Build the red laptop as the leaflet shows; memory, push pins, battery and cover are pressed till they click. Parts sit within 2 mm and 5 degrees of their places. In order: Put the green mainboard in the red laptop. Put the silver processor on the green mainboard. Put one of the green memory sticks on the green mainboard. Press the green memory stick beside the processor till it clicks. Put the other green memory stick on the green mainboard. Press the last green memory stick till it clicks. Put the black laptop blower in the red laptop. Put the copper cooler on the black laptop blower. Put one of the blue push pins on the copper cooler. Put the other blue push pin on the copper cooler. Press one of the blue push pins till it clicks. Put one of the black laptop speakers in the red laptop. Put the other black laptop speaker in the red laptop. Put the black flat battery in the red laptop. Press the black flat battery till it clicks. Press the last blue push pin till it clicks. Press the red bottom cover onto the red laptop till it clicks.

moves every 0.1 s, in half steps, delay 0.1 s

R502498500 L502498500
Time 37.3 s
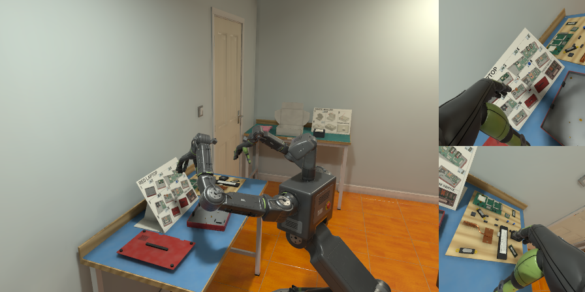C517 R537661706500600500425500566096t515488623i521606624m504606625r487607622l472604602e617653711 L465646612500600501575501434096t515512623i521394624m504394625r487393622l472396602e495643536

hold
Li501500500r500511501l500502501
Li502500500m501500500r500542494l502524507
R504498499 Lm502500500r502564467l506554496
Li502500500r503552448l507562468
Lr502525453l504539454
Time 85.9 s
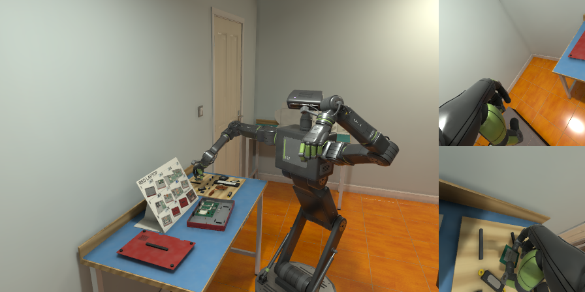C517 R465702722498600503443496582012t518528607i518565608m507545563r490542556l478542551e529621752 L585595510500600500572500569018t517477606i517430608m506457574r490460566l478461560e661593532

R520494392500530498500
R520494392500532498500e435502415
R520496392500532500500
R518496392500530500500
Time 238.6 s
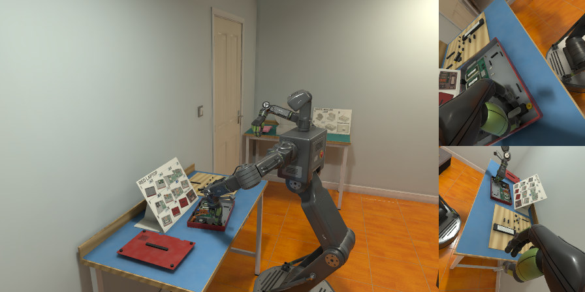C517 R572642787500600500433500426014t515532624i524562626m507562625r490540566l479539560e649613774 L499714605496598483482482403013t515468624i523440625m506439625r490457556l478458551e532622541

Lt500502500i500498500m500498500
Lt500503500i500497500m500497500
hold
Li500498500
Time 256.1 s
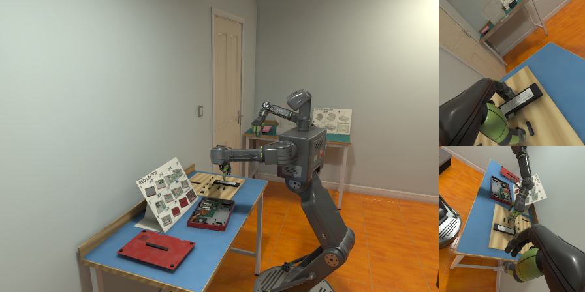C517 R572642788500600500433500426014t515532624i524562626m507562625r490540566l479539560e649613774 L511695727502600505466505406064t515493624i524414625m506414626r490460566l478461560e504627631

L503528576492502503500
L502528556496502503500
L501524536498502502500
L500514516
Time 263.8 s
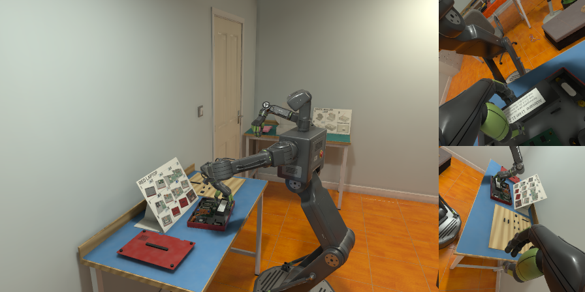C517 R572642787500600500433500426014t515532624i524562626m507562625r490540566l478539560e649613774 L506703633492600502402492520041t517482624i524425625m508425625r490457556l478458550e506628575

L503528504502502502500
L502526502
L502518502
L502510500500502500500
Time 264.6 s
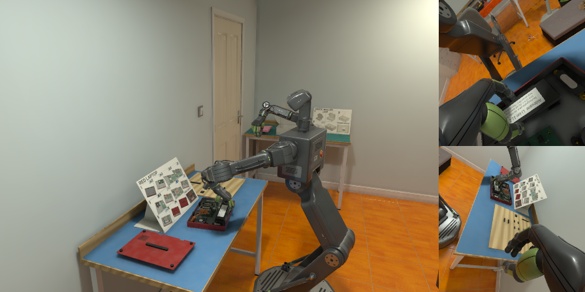C517 R572642787500600500433500426014t515532624i524562626m507562625r490540566l479539560e649613774 L506711634492600503403491523041t517482625i524425625m505426625r490457556l478458550e506631578

L502500498502500500500
L502502500t503449476
L502502500500500500500
L504504499
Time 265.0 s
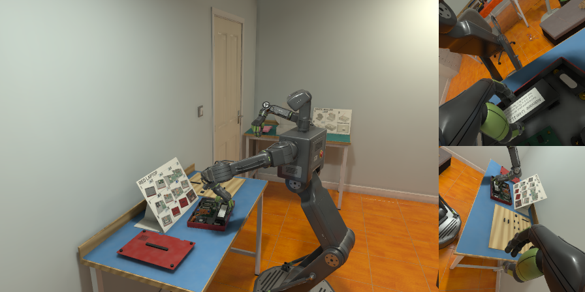C517 R572642787500600500433500426014t515532624i524562626m507562625r490540566l478539560e649613774 L506711634493600504403492523041t517482625i523425625m505426625r490457556l478458550e506631578

L504504499500500500500
L504508499500500498500
L502510500
L502512500500500498500
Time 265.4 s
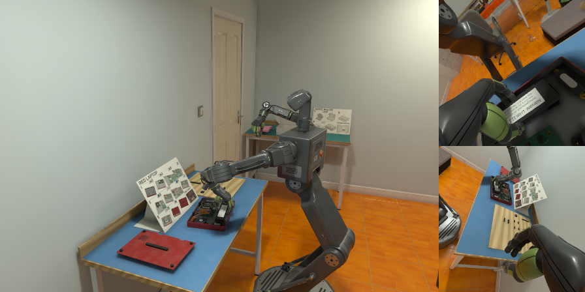C517 R572642787500600500433500426014t515532624i524562626m507562625r490540566l479539560e649613774 L506712634495600503403494523041t517482625i523426625m505427625r490457556l478458550e506632579

L502512500497500496500
L502512500497500496500t503449476m500524491
L502512500498500498500
L502512498500500498500
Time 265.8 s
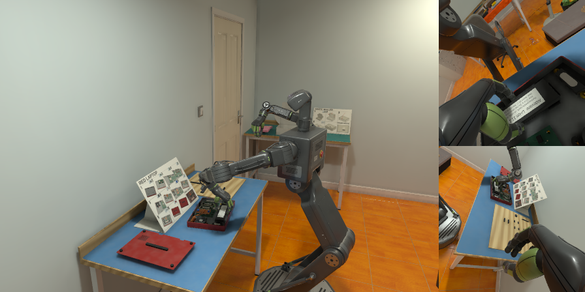C517 R572642787500600500433500426014t515532624i524562626m507562625r490540566l479539560e649613774 L506712634499600502403498523041t517482624i523426625m506427625r490457556l478458550e505633580

L504512497500500498500
hold
hold
L505504495501500508500
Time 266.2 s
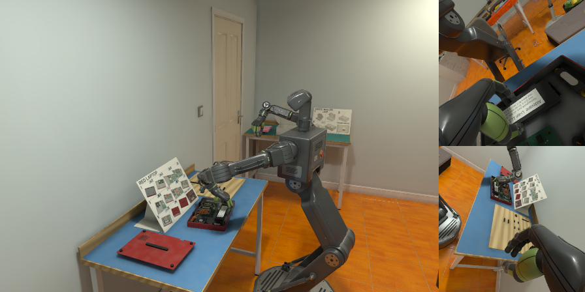C517 R572642787500600500433500426014t515532624i524562626m507562625r490540566l479539560e649613774 L506713634502600502403502523041t515482624i524426625m506426625r490457556l478458550e505633581

L505498493502498514500e502486486
L507494491502498516500
L507492491502500514500
L505494493501500510500
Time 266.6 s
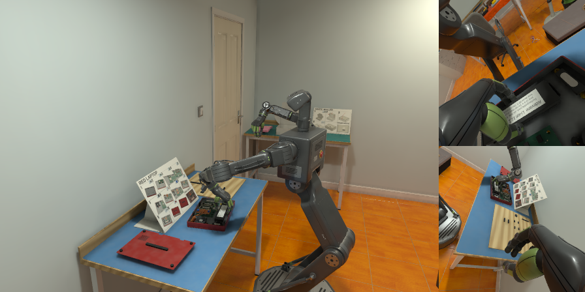C517 R572642787500600500433500426014t515532624i524562626m507562625r490540566l479539560e649614774 L506712634495600504403494522041t515482624i524426625m506426625r490457556l478458550e506631578

hold
hold
hold
L501500496500498502500
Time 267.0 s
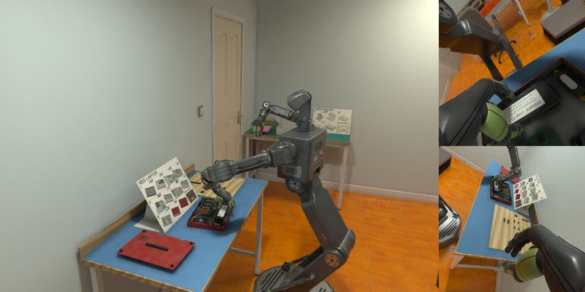C517 R572642787500600500433500426014t515532624i524562626m507562625r490540566l478539560e649613774 L506711633492600504403491522041t514482624i524426625m506426625r490457556l478458550e506630577

L501500494500496502500
hold
L503500495500500500500
hold
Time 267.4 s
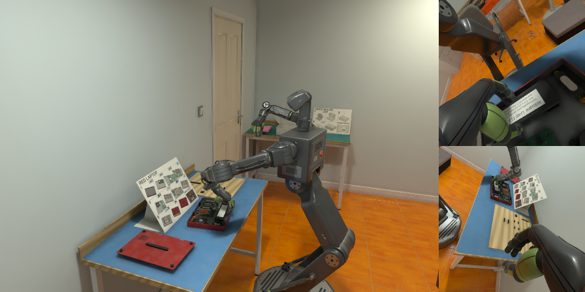C517 R572642787500600500433500426014t515532624i524562626m507562625r490540566l479539560e649613774 L506711633492600504402491520041t514482624i524426625m506426625r490457556l478458550e506630576

L502500498
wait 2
L504500497
L504502499500500500500
L504504499
L504504499
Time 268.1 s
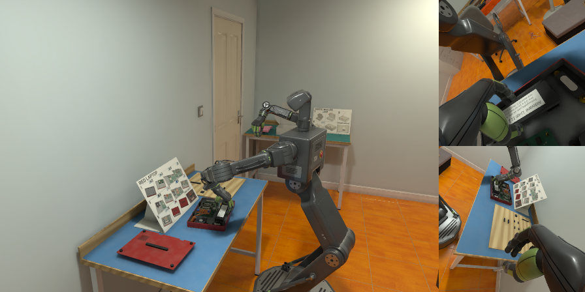C517 R572642787500600500433500426014t515532624i524562626m507562625r490540566l479539560e649613774 L506711633492600504402492519041t514482624i524426625m506426625r490457556l478458550e506631576

L504506499498500500500
L506508499
L504510499500500500500
L504512499500500498500
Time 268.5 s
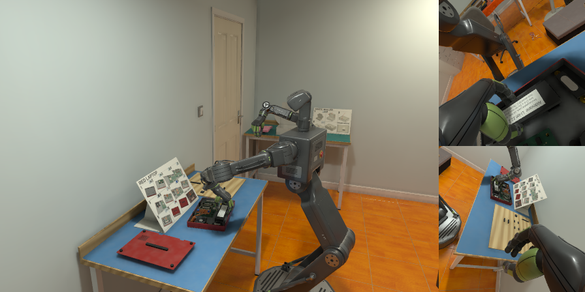C517 R572642787500600500433500426014t515532624i524562626m507562625r490540566l479539560e649613774 L506711633493600503402493520041t514483624i524427625m506427625r490457556l478458550e506631577

L504514499500500498500
L502514500500500498500
L502514500498500498500
L502514500498500498500
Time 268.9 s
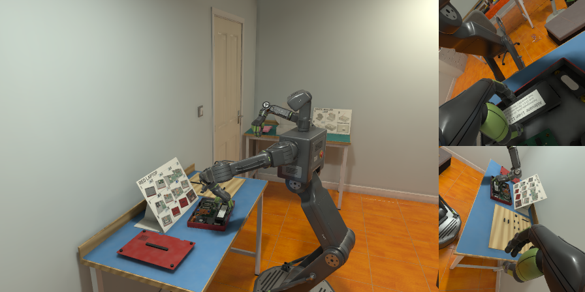C517 R572642787500600500433500426014t515532624i524562626m507562625r490540566l479539560e649613774 L506712633498600503402497520041t514483624i524427625m507427625r490457556l478458550e505632579

L502514498498500498500
L504514497500500498500
hold
hold
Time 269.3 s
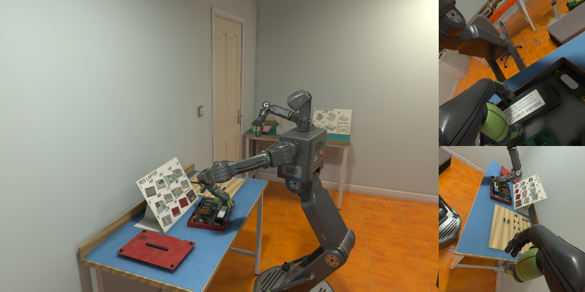C517 R572642787500600500433500426014t515532624i524562626m507562625r490540566l478539560e649614774 L506713633502600502402501520041t514483624i524427625m507427625r490457556l478458550e505633580

L506506497501500510500
L508500497502500514500
L507496495502500516500
L507494495504500516500
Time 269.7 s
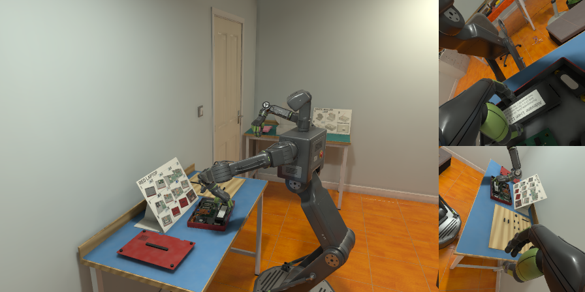C517 R572642787500600500433500426014t515532624i524562626m507562625r490540566l479539560e649614774 L506712633497600503402497520041t514483624i524427625m506427625r490457556l478458550e506632578

hold
hold
hold
hold
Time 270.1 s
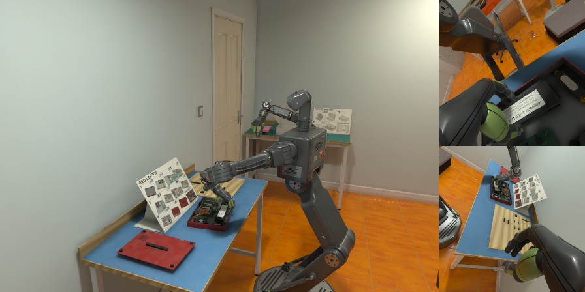C517 R572642787500600500433500426014t515532624i524562626m507562625r490540566l478539560e649613774 L506711633492600505402492519041t514483624i524427625m506427625r490457556l478458550e506631576

L504500499498500502500
L506500499
L506502499
L504504499500500500500
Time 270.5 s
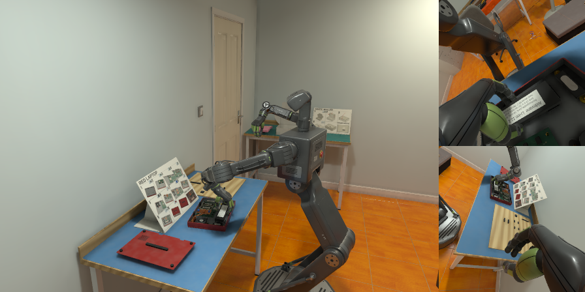C517 R572642787500600500433500426014t515532624i524562626m507562625r490540566l479539560e649613774 L507711633492600504402491519041t514483624i524427625m506427625r490457556l478458550e506631576

L504504499
L504506499
L504508499500500500500
L504512499
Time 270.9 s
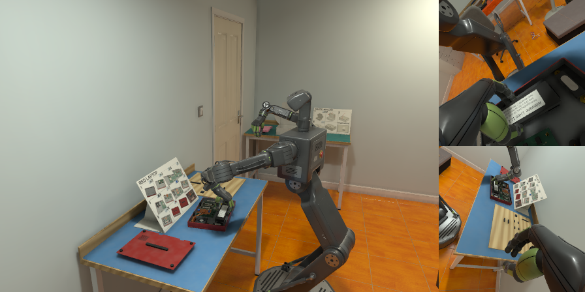C517 R572642787500600500433500426014t515532624i524562626m507562625r490540566l479539560e649613774 L507712633493600504402492519041t514483624i524427625m506427625r490457556l478458550e506631576

L504512499500500498500
L502514500497500496500
L502514500497500496500t507447476i497525492
L502514500500502498500
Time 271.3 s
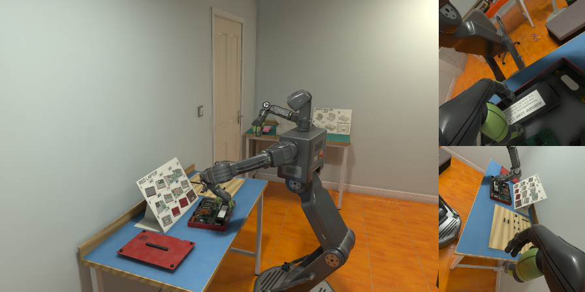C517 R572642787500600500433500426014t515533624i524562626m507562625r490540566l479539560e649613774 L507712633498600503402497519041t514483624i524427625m507427625r490457556l478458550e506632578

L502514500500500498500
hold
L502512500498500502500
hold
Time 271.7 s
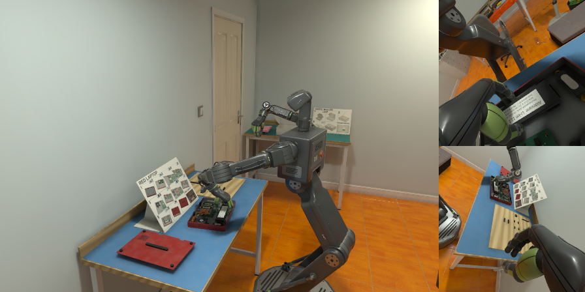C517 R572642787500600500433500426014t515533624i524562626m507562625r490540566l479539560e649614774 L507712633501600503402501519041t514483624i523427625m507427625r490457556l478458550e505633579

hold
L502506498500500500500
L500500498499500494500
L499494496499500492500
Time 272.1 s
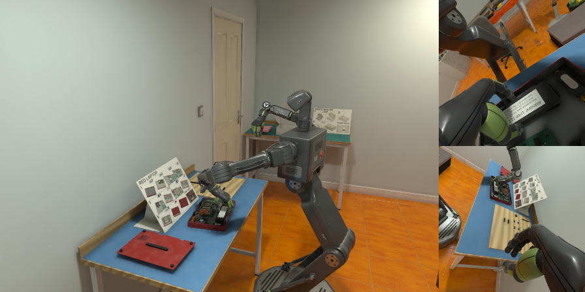C517 R572642787500600500433500426014t515532624i524562626m507562625r490540566l478539560e649614774 L506713633504600502402503520041t514483624i523427625m506426625r490457556l478458550e505633580

L499490496499502492500
L500490498
hold
hold
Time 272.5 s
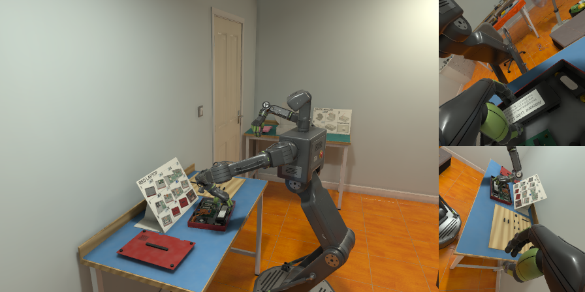C517 R572642787500600500433500426014t515533624i524562626m507562625r490540566l479539560e649613774 L506712633509600501403508521041t514483624i523427625m506426625r490457556l478458550e505634581

hold
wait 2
L500498500
L500500500
hold
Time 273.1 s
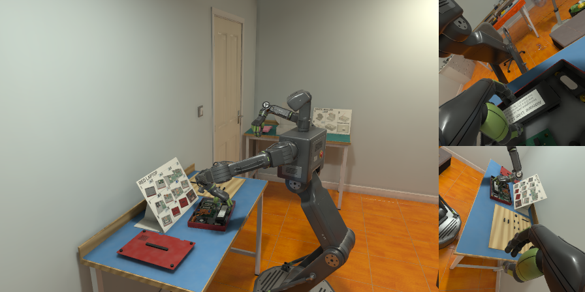C517 R572642787500600500433500426014t515533624i524562626m507562625r490540566l479539560e649613774 L506712633508600501402508521041t514483624i523427625m506426625r490457556l478458550e505634581

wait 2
L500494498
L500494498500498500500
L502496500
L504500499e497494507
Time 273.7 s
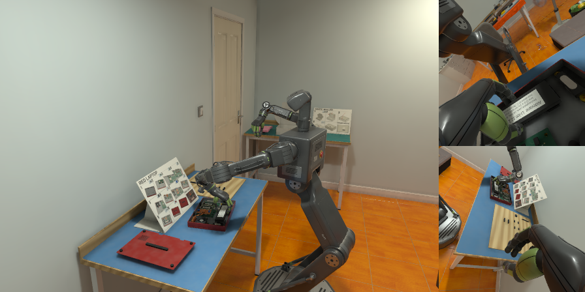C517 R572642787500600500433500426014t515533624i524562626m507562625r490540566l479539560e649613774 L506712633508600501402508520041t514483624i523427625m506426625r490457556l478458550e505634581

L504500499
L502500500500500502500
L502502500
L502504498501500504500
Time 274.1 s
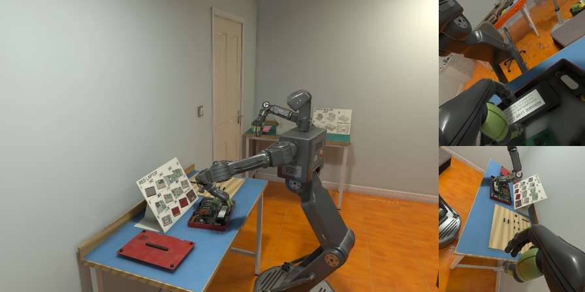C517 R572642787500600500433500426014t515532624i524562626m507562625r490540566l478539560e649613774 L506712633508600501402507520041t514483624i523427625m506426625r490457556l478458550e505633582

L502504498501500506500
L502504498501500506500
L502504498501500506500
L504506497501500506500
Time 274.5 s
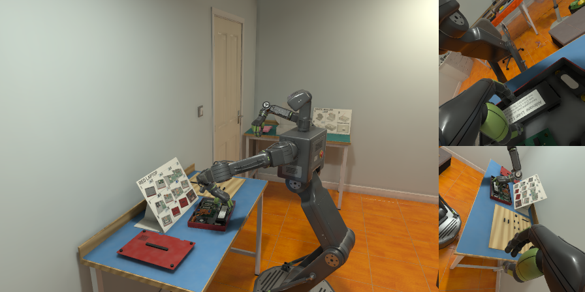C517 R572642787500600500433500426014t515533624i524562626m507562625r490540566l478539560e649613774 L506713633504600501402504519041t515482624i523426625m506426625r490457556l478458550e505633581

L504508497501500506500
L504508497501502506500
L504510497501502506500
hold
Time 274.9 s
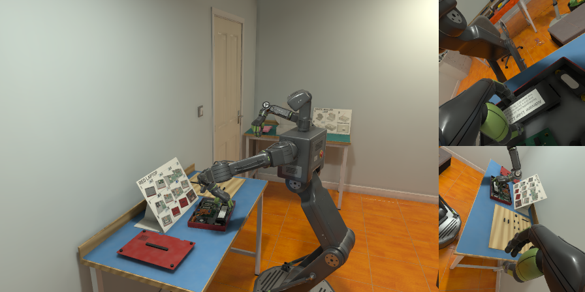C517 R572642787500600500433500426014t515533624i524562626m507562625r490540566l479539560e649613774 L507713633502600502402502520041t515483624i523426625m506427625r490457556l478458550e505632580

hold
L501506496498500498500
L502500498497500494500
L502494498497502492500
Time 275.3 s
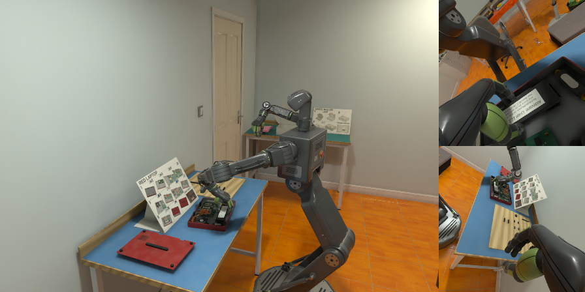C517 R572642787500600500433500426014t515532624i524562626m507562625r490540566l479539560e649613774 L506713633503600502402503520041t515483624i523426625m506426625r490457556l478458550e505633580

L502488498498504488500
L500486500498502488500
L500486500499502490500
hold
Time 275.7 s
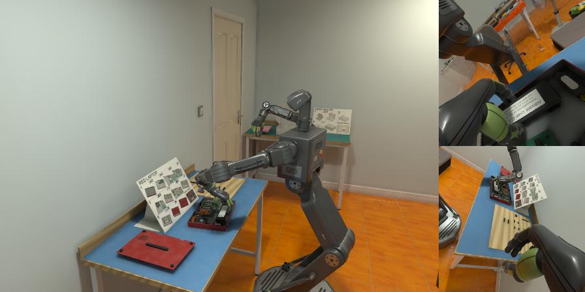C517 R572642787500600500433500426014t515533624i524562626m507562625r490540566l478539560e649613774 L507711633511599500403511521041t515482624i523426625m506426625r490457556l478458550e504633583

hold
hold
L502498500
L500500500498498498500
L500502500
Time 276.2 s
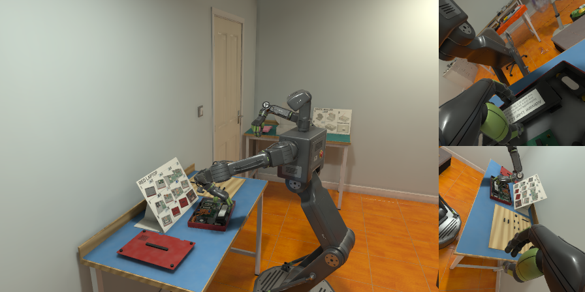C517 R572642787500600500433500426014t515532624i524562626m507562625r490540566l478539560e649613774 L507711633513599500403513522041t515482624i523426625m506426625r490457556l478458550e504634583

L502502498
L502500498
L502500498
L500502498500500502500
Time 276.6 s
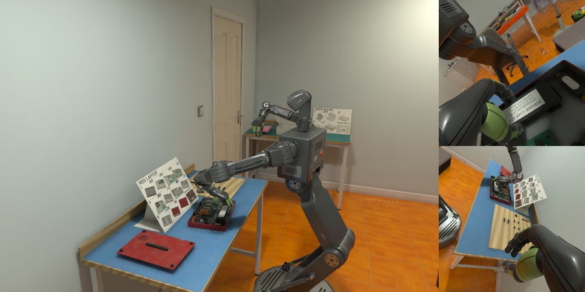C517 R572642787500600500433500426014t515533624i524562626m507562625r490540566l478539560e649613774 L507712633514599499403514521041t515482624i523426625m506426625r490457556l478458550e504634584

L500504498
L500504500503500504500
L500502500503500508500
L502500498501500508500
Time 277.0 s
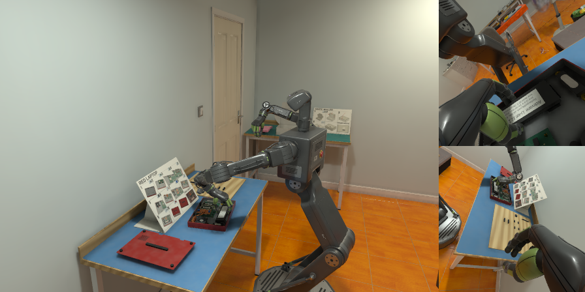C517 R572642787500600500433500426014t515532624i524562626m507562625r490540566l478539560e649613774 L506713633513599499403513521041t515482624i523426625m506426625r490457556l478458550e504635584

L502500498501500508500
hold
hold
hold
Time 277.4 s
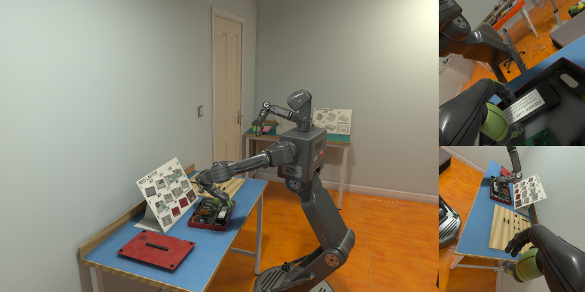C517 R572642787500600500433500426014t515533624i524562626m507562625r490540566l479539560e649613774 L507713633509600500403509521041t515482624i523426625m506426625r490457556l478458550e505634582

L500500500500500502500
L498500498501500504500
hold
L500502498501500506500
L500504498501500506500
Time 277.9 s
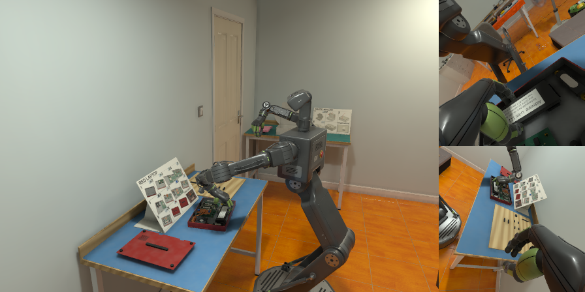C517 R572642787500600500433500426014t515532624i524562626m507562625r490540566l478539560e649613774 L507713633507600500403507521041t515482624i523426625m506426625r490457556l478458550e505634582

L500504498501498506500
hold
L500506498501500504500
hold
hold
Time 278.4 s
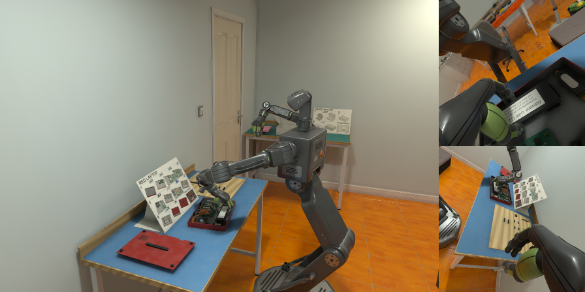C517 R572642787500600500433500426014t515532624i524562626m507562625r490540566l479539560e649613774 L507713633506600501402506521041t515482624i523426625m506426625r490457556l478458550e505634582

L500504498500500502500
L498502498500500500500
L498500498500500498500
L498498498500500498500
L498498498500500498500
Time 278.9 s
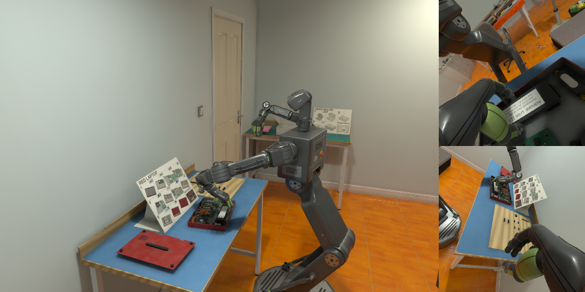C517 R572642787500600500433500426014t515532624i524562626m507562625r490540566l479539560e649613774 L507713633509600500403508521041t515482624i523426625m506426625r490457556l478458550e505634582

L498498500500500498500
hold
L498500500
hold
hold
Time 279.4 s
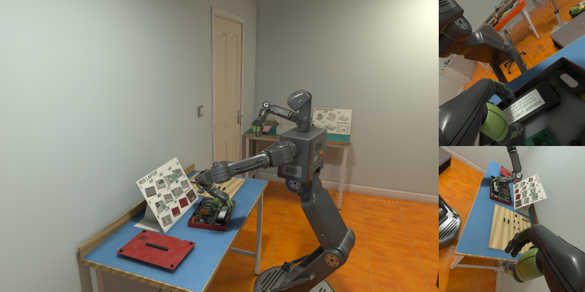C517 R572642787500600500433500426014t515533624i524562626m507562625r490540566l479539560e649613774 L506713633510599500403510521041t515482624i523426625m506426625r490457556l478458550e505634583

hold
L496500499
hold
L494500501i498528491m499526489
Lt506450477
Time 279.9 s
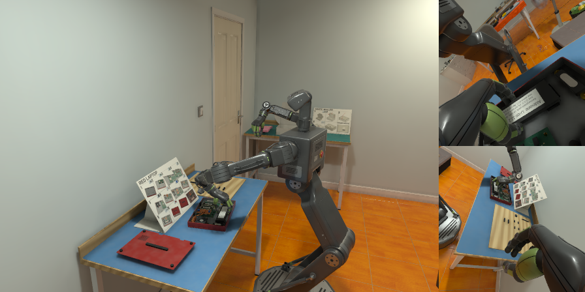C517 R572642787500600500433500426014t515532624i524562626m507562625r490540566l479539560e649613774 L506713633510599500403510521041t515481624i523425625m506425625r490457556l478458550e505635583

hold
hold
hold
hold
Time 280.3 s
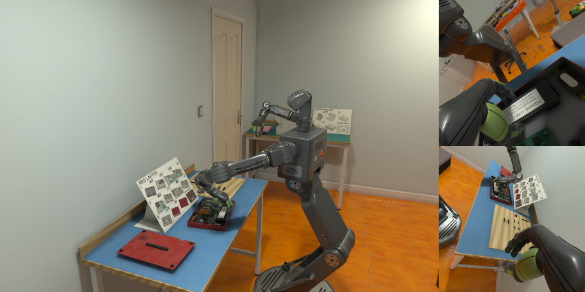C517 R572642787500600500433500426014t515532624i524562626m507562625r490540566l479539560e649613774 L506713633510599500403510521041t515481624i524425625m506425625r490457556l478458550e504635583

hold
hold
L500500498t504460486i497522494m500520493
Lt501485498i499507499m500507499
Lt500501500i500499500m500499500
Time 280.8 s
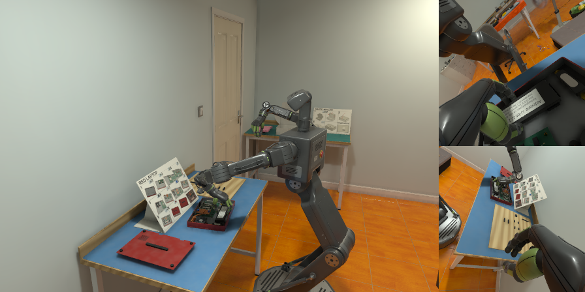C517 R572642787500600500433500426014t515532624i524562626m507562625r490540566l479539560e649613774 L506713633510599500403510521041t515482624i524425625m506425625r490457556l478458550e504635583

Lt500503500i501497500m499497500
Lt500504500i500495500m499495500
Lt500505500i500496500m500494500r500502504l501501504
Lt500502500i499497500r500501503l500501503
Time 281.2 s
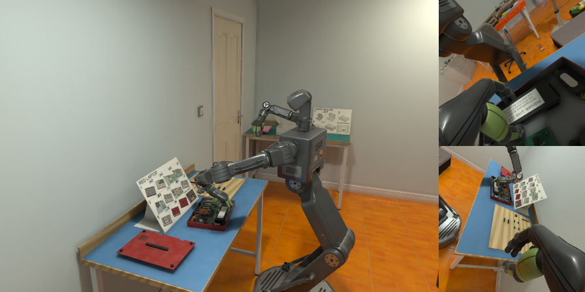C517 R572642787500600500433500426014t515533624i524562626m507562625r490540566l478539560e649613774 L505713633510599500403510521047t515485624i525422626m506423625r490457556l478458550e504635583

Lt500499500i500501500m500495500r500502507l501502506
L506500497t500497500i500503500r500500504l500501503
L506496497m500496500r500500504
L504492497t500498500r500500502l500500502
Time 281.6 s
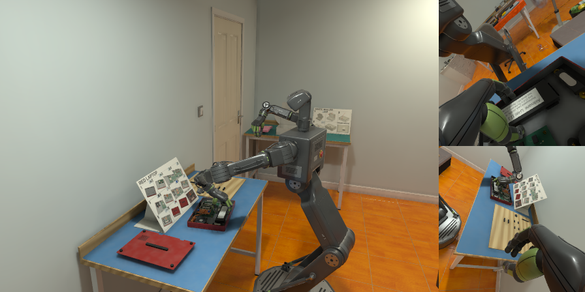C517 R572642787500600500433500426014t515532624i524562626m507562625r490540566l479539560e649613774 L505713633510600500403510521050t515485624i524420626m506421625r490459562l478460556e504634583

L502486498500500502500i499503500m501495500r500500502
L502484498501500504500r500500502
L506482497500500512500i500501500m500502500l501500502
L510484497501500518500m500506500r500501501
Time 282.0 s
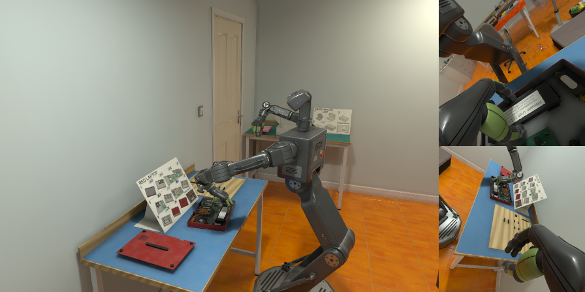C517 R572642787500600500433500426014t515533624i524562626m507562625r490540566l478539560e649613774 L505711633509600500403508521050t515484624i523423626m507416625r490459564l478460558e505633582

L508490497502500514500r500501501
hold
hold
L500498500
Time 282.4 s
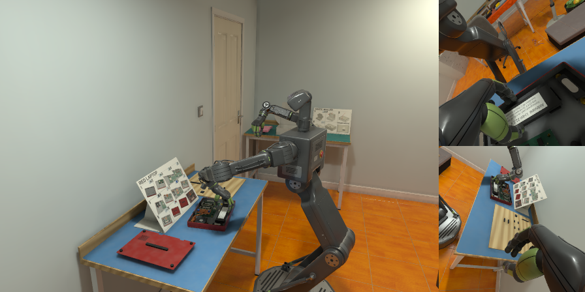C517 R572642787500600500433500426014t515532624i524562626m507562625r490540566l479539560e649613774 L506709633500600501402499521047t515484624i524423626m507422625r490460566l479461559e505631579

Lt500495500i500506500m500505500
L500500500e497494507
L500502500i500506500m500505500
L500502500t500496500i500506500m500505500
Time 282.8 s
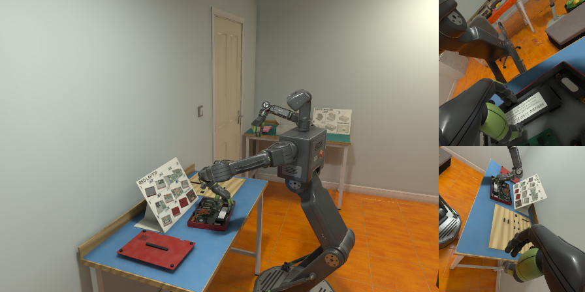C517 R572642787500600500433500426014t515532624i524562626m507562625r490540566l478539560e649613774 L506709633500600501402500521038t515480624i524428626m507426625r490460566l479461559e505631580

L500504498t500496500i500506500m500505500
Lt500496500i500506500m500505500
Lt500496500i500506500m500505500
Lt500495500i500506500m500505500
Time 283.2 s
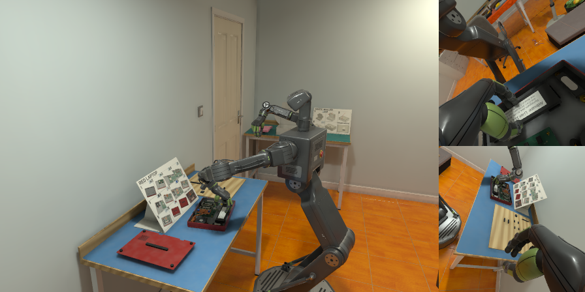C517 R572642787500600500433500426014t515533624i524562626m507562625r490540566l478539560e649613774 L506710633500600501402500521028t515476624i524435626m507432625r490460566l479461559e505631580

Lt500495500i500506500m500505500
Lt500495500i500506500m500505500
Lt500495500i500507500m500505500
Lt500495500i500507500m500505500
